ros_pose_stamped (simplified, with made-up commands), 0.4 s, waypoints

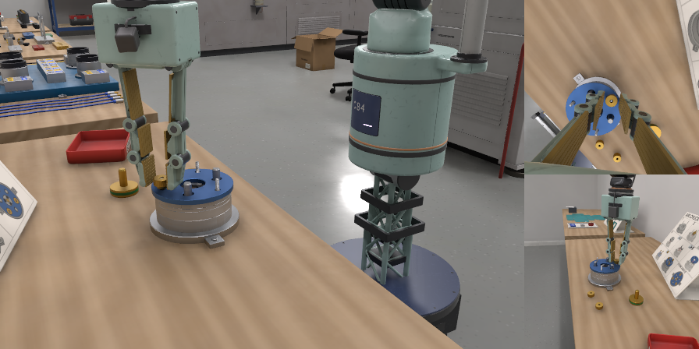R 877 426 950, 0 0 -100, 70 -71 0, 33. Camera 1084 1135 1231, -44 -82 -37, -88 48 -1
pose: {position: {x: 0.8766, y: 0.4262, z: 0.9500}, orientation: {x: 0.925, y: 0.380, z: -0.001, w: 0.001}}
gripper: {position: 0.0328}

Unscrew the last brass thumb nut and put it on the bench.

pose: {position: {x: 0.8765, y: 0.4263, z: 0.9500}, orientation: {x: 0.998, y: 0.059, z: -0.001, w: 0.001}}
